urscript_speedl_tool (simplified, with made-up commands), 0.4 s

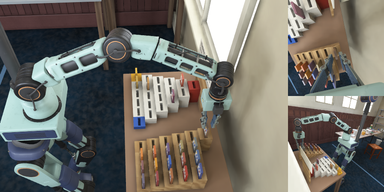R 261 974 656, 0 100 0, 100 0 7, 26. Base. Camera 1153, 0 78 63, 100 0 0

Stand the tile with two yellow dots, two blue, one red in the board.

speedl(in_tool([-0.001, 0.000, 0.077, 0.00, -0.02, 0.00]), a=5)
rq_move(207)
set_base([0.000, 0.000, 0.000])
